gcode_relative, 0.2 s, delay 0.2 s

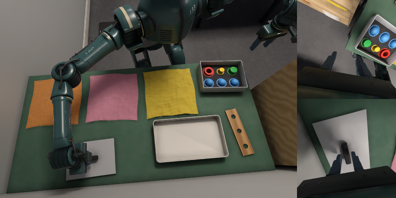R 453 -609 48, 1 0 -100, -95 32 -1, 30. L 354 324 154, 1 0 -100, -18 -98 0, 60. Base. Camera 575 -362 798, -31 14 -94, 44 90 -1

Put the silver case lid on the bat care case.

T1 G91 G1 X0.0 Y0.0 Z-8.1 A0.0 B0.0 C-0.3 S30.3
